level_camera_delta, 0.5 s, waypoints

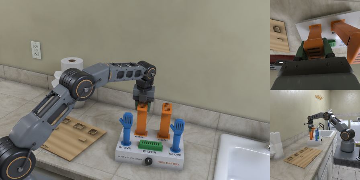R 73 600 1098, 2 100 9, 99 0 -13, 43. Base. Camera 809, 3 42 90, 100 -6 0

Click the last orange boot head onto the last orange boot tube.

R500494498500502500517 B500500500
